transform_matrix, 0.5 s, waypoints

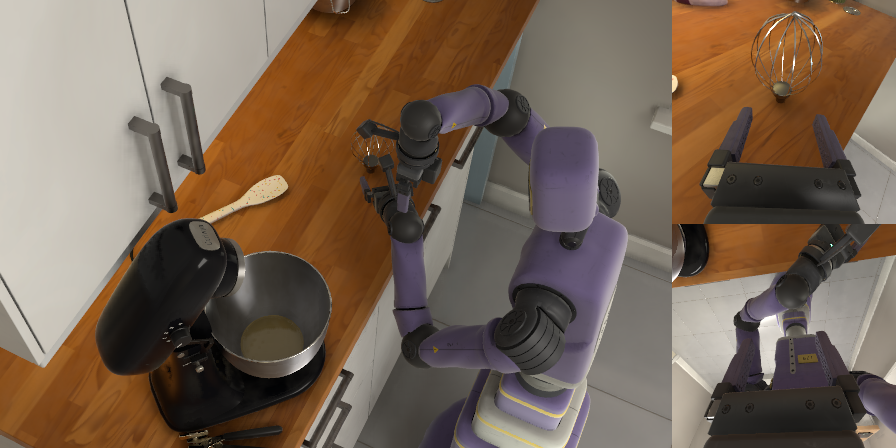R 327 26 285, 0 0 -100, 0 -100 0, 68. L 438 -120 75, 58 -73 -37, -78 -62 0, 68. Camera 39 930 1534, 25 -51 -82, -90 -44 1
right matrix: 1.000 0.000 -0.002 0.327 0.000 -1.000 0.000 0.026 -0.002 0.000 -1.000 0.285; gripper: 0.068
left matrix: 0.232 -0.783 0.577 0.438 -0.289 -0.622 -0.728 -0.120 0.929 0.002 -0.371 0.075; gripper: 0.068

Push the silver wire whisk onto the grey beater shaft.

right matrix: 1.000 0.000 -0.002 0.327 0.000 -1.000 0.001 0.026 -0.002 -0.001 -1.000 0.285
left matrix: 0.233 -0.783 0.577 0.478 -0.290 -0.622 -0.727 -0.166 0.928 0.002 -0.372 0.034
